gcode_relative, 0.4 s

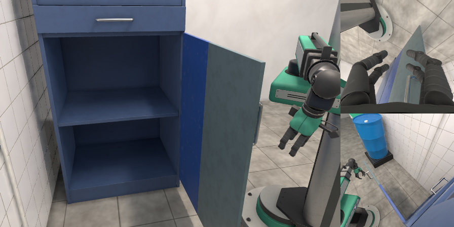R 7 487 732, 21 -30 -93, 29 93 -24, 40, tips 18 -28 147, 18 28 147, -18 29 147, -18 -28 147. Camera -34 1326 1156, 47 -79 -40, -86 -51 1

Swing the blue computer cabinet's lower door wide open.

M2
